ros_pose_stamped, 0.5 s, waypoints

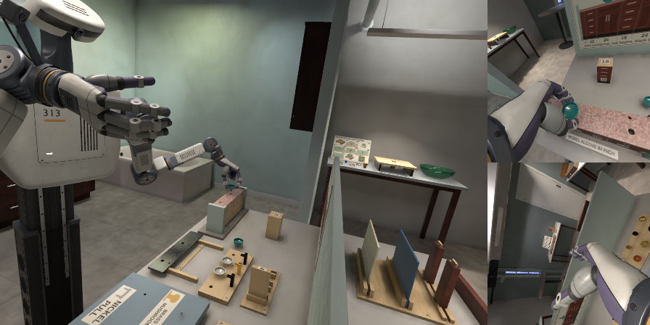R 498 -18 566, 44 89 12, 83 -35 -43, 96, tips 15 -12 123, 21 106 124, 4 106 125, -13 107 122, -28 104 102. L 170 654 169, 27 -19 -94, -60 -80 -1, 32, tips 15 -23 124, 24 -70 125, 6 -71 125, -10 -43 56, -22 -41 51. Base. Camera 878 -285 579, -55 80 -24, 80 59 11
right_pose: {position: {x: 0.4981, y: -0.0177, z: 0.5659}, orientation: {x: -0.626, y: -0.218, z: -0.531, w: 0.527}}
right_gripper: {position: 0.0960}
right_thumb: {thumb_x: 0.0149, thumb_y: -0.0120, thumb_z: 0.1231}
right_index: {index_x: 0.0211, index_y: 0.1057, index_z: 0.1242}
right_middle: {middle_x: 0.0039, middle_y: 0.1063, middle_z: 0.1253}
right_ring: {ring_x: -0.0126, ring_y: 0.1067, ring_z: 0.1216}
right_little: {little_x: -0.0281, little_y: 0.1044, little_z: 0.1022}
left_pose: {position: {x: 0.1700, y: 0.6541, z: 0.1689}, orientation: {x: 0.935, y: -0.311, z: 0.162, w: 0.049}}
left_gripper: {position: 0.0324}
left_thumb: {thumb_x: 0.0148, thumb_y: -0.0232, thumb_z: 0.1243}
left_index: {index_x: 0.0236, index_y: -0.0701, index_z: 0.1250}
left_middle: {middle_x: 0.0061, middle_y: -0.0711, middle_z: 0.1253}
left_ring: {ring_x: -0.0098, ring_y: -0.0429, ring_z: 0.0557}
left_little: {little_x: -0.0218, little_y: -0.0415, little_z: 0.0513}
base: {forward: 0.0000, left: 0.0000, turn_left: 0.000}

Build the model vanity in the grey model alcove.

right_pose: {position: {x: 0.4987, y: -0.0176, z: 0.5658}, orientation: {x: -0.626, y: -0.218, z: -0.531, w: 0.527}}
left_pose: {position: {x: 0.1684, y: 0.6553, z: 0.1598}, orientation: {x: 0.936, y: -0.315, z: 0.152, w: 0.046}}
left_gripper: {position: 0.0176}
left_thumb: {thumb_x: 0.0160, thumb_y: -0.0404, thumb_z: 0.1203}
left_index: {index_x: 0.0226, index_y: -0.0618, index_z: 0.1233}
left_middle: {middle_x: 0.0055, middle_y: -0.0618, middle_z: 0.1221}
left_ring: {ring_x: -0.0099, ring_y: -0.0423, ring_z: 0.0559}
left_little: {little_x: -0.0212, little_y: -0.0410, little_z: 0.0516}
base: {forward: 0.0000, left: -0.0001, turn_left: 0.000}
